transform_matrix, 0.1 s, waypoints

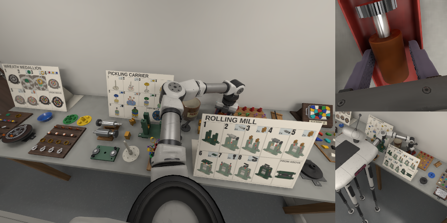R 780 -258 913, -1 0 -100, -34 -94 1, 52. Base. Head 9 46. Camera 250 12 1459, 69 10 -72, 15 -99 0
matrix: 0.939 -0.343 -0.014 0.780 -0.343 -0.939 -0.002 -0.258 -0.013 0.007 -1.000 0.913; gripper: 0.052
base: 0.000 0.000 0.000
head: 0.149 0.798

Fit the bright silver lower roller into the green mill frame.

matrix: 0.939 -0.345 0.000 0.780 -0.345 -0.939 0.001 -0.256 0.000 -0.001 -1.000 0.942
head: 0.147 0.798
